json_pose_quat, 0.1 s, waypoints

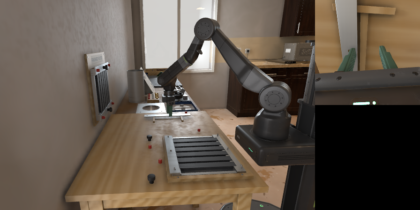R 492 -383 44, 0 0 -100, -14 99 0, 50. Base. Camera 591 824 464, -2 -96 -29, -100 3 -3
{"arm": {"position": [0.492, -0.383, 0.044], "rotation": [0.002, -0.069, 0.998, 0.002], "gripper": 0.050}, "base": [0.000, 0.000, 0.000]}

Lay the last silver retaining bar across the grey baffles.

{"arm": {"position": [0.490, -0.417, 0.043], "rotation": [0.000, -0.011, 1.000, 0.001]}, "base": [0.000, -0.001, 0.000]}
